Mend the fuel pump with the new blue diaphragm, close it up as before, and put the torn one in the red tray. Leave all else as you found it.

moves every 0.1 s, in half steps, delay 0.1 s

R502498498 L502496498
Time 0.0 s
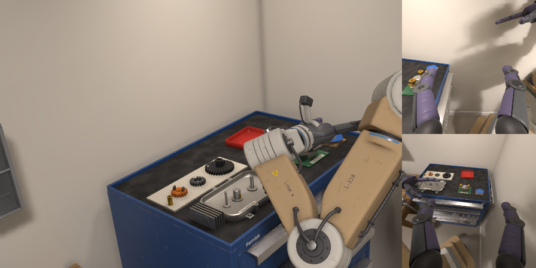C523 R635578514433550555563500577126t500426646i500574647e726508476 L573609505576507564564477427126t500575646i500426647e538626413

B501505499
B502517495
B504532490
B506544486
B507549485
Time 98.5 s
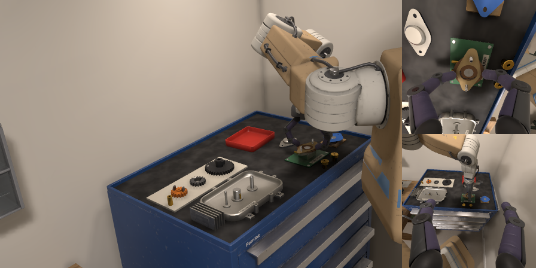C523 R611578519437550559568500573126t500426646i500574647e698508474 L564652562500600500583500444045t500531630i500469630e539560518

L500500496
Lt500493500i500504501
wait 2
L498500496t500501500i500500501
Lt500499499i500504499
Lt500498499i500506498
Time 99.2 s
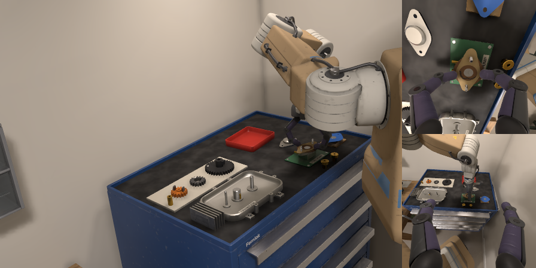C523 R611578519437550559568500573126t500426646i500574647e698508474 L564652562500600500583500444039t500527630i500472630e539560518

hold
L500494494t500497499
L500488494
L500484496
L500484496
L500484496
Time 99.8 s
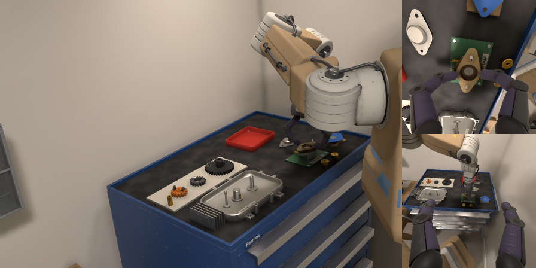C523 R611578519437550559568500573126t500426646i500574647e698508474 L564650562500600500583500444039t500528630i500472630e538559518

L500482498
L500480498
L500480496
hold
hold
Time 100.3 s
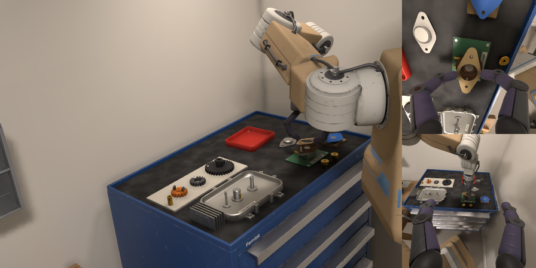C523 R611578519437550559568500573126t500426646i500574647e698508474 L564646562500600500583500444039t500528630i500472630e538557517

L502496498
hold
L500494498500498500500
L492486496500494500500
L480478495500490500500
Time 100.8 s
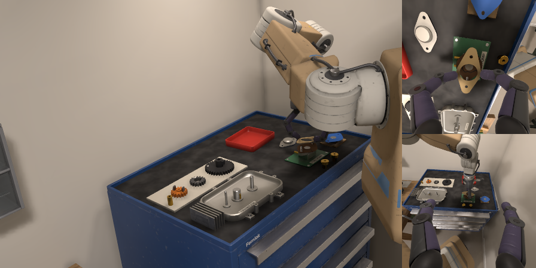C523 R611578519437550559568500573126t500426646i500574647e698508474 L564645562500600500583500445039t500528630i500472630e538556517

L452480494500486500500
L426488493500480500500
L406496492500474500500
L402508492500470500500
L414534492500470500500
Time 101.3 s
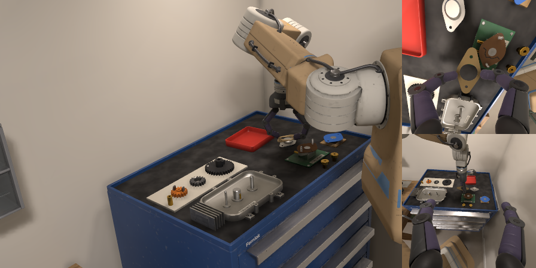C523 R611578519437550559568500573126t500426646i500574647e698508474 L547643561500600500592500460039t500528630i500472630e528555514

L436554493500474500500
L458556496502478502500
L474546495502484502500
L486532495
L496520496500496500500
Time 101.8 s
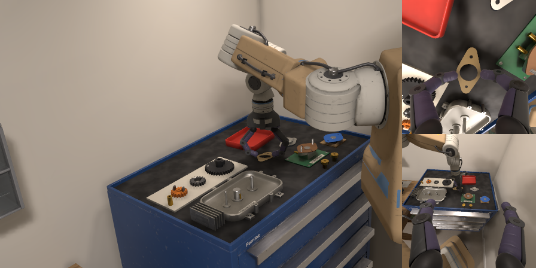C523 R611578519437550559568500573126t500426646i500574647e699508474 L533656560500600500598500480039t500528630i500472630e519563512

L500512498
L502510498
hold
L502500496
hold
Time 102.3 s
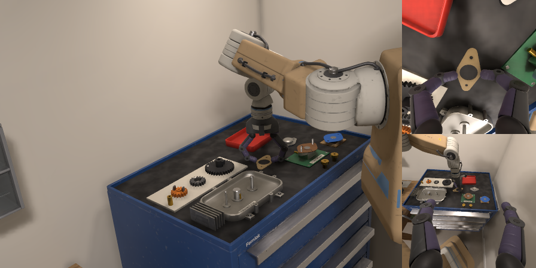C523 R611578519437550559568500573126t500426646i500574647e698508474 L532659560500600500598500481039t500528630i500472630e519565513

hold
Lt500498499i500502499
Lt500501500i500501500
Lt500502500i500498500
L502496498t500503500
Lt500502500i500497500
Li500499500
Lt500501500i500499500
hold
L502490496
